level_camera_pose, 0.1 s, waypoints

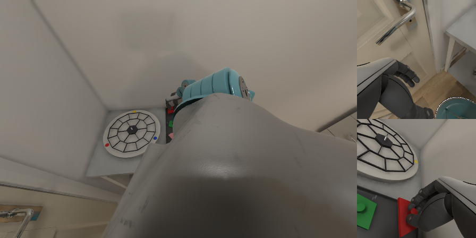R -44 595 567, 0 100 0, -95 0 31, 5, tips 16 35 124, 24 55 125, 7 55 125. L -297 499 -99, 44 88 18, 90 -44 -5, 60, tips 15 -9 124, 21 -84 125, 4 -84 125. Base. Head -73 52. Camera 671, 0 78 62, 100 0 0
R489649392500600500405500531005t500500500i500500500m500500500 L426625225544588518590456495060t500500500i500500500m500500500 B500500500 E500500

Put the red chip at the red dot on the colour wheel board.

R478643385500600499410500544000t501508498i499495498m500496498 L426625225543588518590457495060 B500500501 E502500
